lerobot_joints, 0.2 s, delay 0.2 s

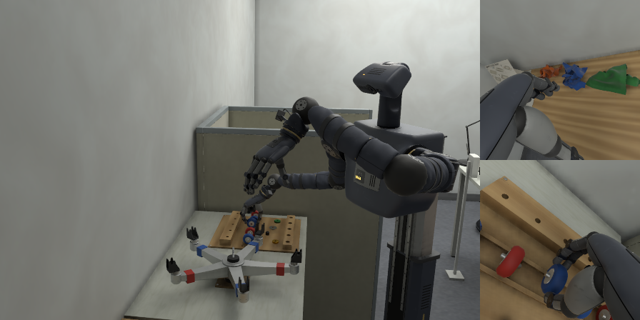R joints -38 32 55 78 65 -46 -27, 176 -713 813, 0 0 -100, 83 -56 0, 40, tips 15 19 124, 24 74 126, 6 74 125, -10 40 58, -21 40 52. L joints 103 32 -73 103 71 -98 66, 546 95 1280, 0 0 -100, -100 0 0, 96, tips 15 12 123, 21 -106 124, 4 -106 125, -13 -107 122, -28 -104 102. Torso joints 790. Base. Camera 1134 1150 1672, -42 -87 -26, -90 43 0
{"right_j1.pos": -38.3, "right_j2.pos": 32.0, "right_j3.pos": 54.9, "right_j4.pos": 77.6, "right_j5.pos": 65.0, "right_j6.pos": -46.3, "right_j7.pos": -26.5, "right_grip.pos": 42, "right_thumb_x.pos": 15.2, "right_thumb_y.pos": 18.8, "right_thumb_z.pos": 124.2, "right_index_x.pos": 24.1, "right_index_y.pos": 74.2, "right_index_z.pos": 125.6, "right_middle_x.pos": 5.9, "right_middle_y.pos": 74.2, "right_middle_z.pos": 125.1, "right_ring_x.pos": -9.5, "right_ring_y.pos": 40.0, "right_ring_z.pos": 57.9, "right_little_x.pos": -20.9, "right_little_y.pos": 39.9, "right_little_z.pos": 52.4, "left_j1.pos": 103.0, "left_j2.pos": 32.2, "left_j3.pos": -72.8, "left_j4.pos": 102.9, "left_j5.pos": 71.1, "left_j6.pos": -97.9, "left_j7.pos": 66.3, "left_grip.pos": 100, "left_thumb_x.pos": 15.1, "left_thumb_y.pos": 12.0, "left_thumb_z.pos": 123.1, "left_index_x.pos": 21.1, "left_index_y.pos": -105.7, "left_index_z.pos": 124.2, "left_middle_x.pos": 4.0, "left_middle_y.pos": -106.2, "left_middle_z.pos": 125.3, "left_ring_x.pos": -12.5, "left_ring_y.pos": -106.9, "left_ring_z.pos": 121.5, "left_little_x.pos": -28.1, "left_little_y.pos": -104.4, "left_little_z.pos": 102.2, "t1.pos": 789.9, "forward.pos": 0.0, "left.pos": 0.0, "turn_left.pos": 0.0}

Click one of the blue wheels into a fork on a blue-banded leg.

{"right_j1.pos": -35.2, "right_j2.pos": 33.0, "right_j3.pos": 52.5, "right_j4.pos": 91.9, "right_j5.pos": 46.6, "right_j6.pos": -54.2, "right_j7.pos": 0.4, "right_grip.pos": 27, "right_thumb_x.pos": 18.0, "right_thumb_y.pos": 49.0, "right_thumb_z.pos": 115.3, "right_index_x.pos": 21.9, "right_index_y.pos": 58.0, "right_index_z.pos": 122.2, "right_middle_x.pos": 5.9, "right_middle_y.pos": 59.3, "right_middle_z.pos": 120.1, "right_ring_x.pos": -9.9, "right_ring_y.pos": 42.5, "right_ring_z.pos": 56.2, "right_little_x.pos": -20.9, "right_little_y.pos": 40.6, "right_little_z.pos": 51.8, "left_j1.pos": 102.9, "left_j2.pos": 32.2, "left_j3.pos": -72.8, "left_j4.pos": 102.8, "left_j5.pos": 71.0, "left_j6.pos": -97.9, "left_j7.pos": 66.2, "left_grip.pos": 100, "left_thumb_x.pos": 15.1, "left_thumb_y.pos": 12.0, "left_thumb_z.pos": 123.1, "left_index_x.pos": 21.1, "left_index_y.pos": -105.7, "left_index_z.pos": 124.2, "left_middle_x.pos": 4.0, "left_middle_y.pos": -106.2, "left_middle_z.pos": 125.3, "left_ring_x.pos": -12.5, "left_ring_y.pos": -106.9, "left_ring_z.pos": 121.5, "left_little_x.pos": -28.1, "left_little_y.pos": -104.4, "left_little_z.pos": 102.2, "t1.pos": 789.9, "forward.pos": 0.1, "left.pos": 0.0, "turn_left.pos": 0.0}
